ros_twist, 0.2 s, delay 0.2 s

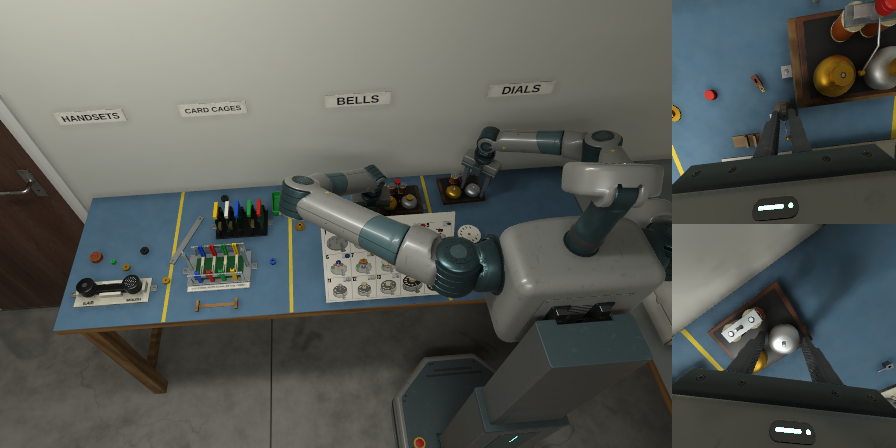R 676 -56 41, 0 0 -100, -65 -76 0, 68. L 557 361 56, 11 0 -99, 0 -100 0, 17. Base. Camera -422 523 1421, 58 -3 -81, -7 -100 -2

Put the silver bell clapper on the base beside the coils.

right_twist: {linear: {x: -0.005, y: 0.001, z: 0.111}, angular: {x: -0.01, y: 0.01, z: 0.02}}
right_gripper: {position: 0.068}
left_twist: {linear: {x: 0.001, y: 0.000, z: 0.090}, angular: {x: 0.00, y: 0.00, z: 0.00}}
left_gripper: {position: 0.000}
cmd_vel: {linear: {x: 0.000, y: 0.000}, angular: {z: 0.00}}
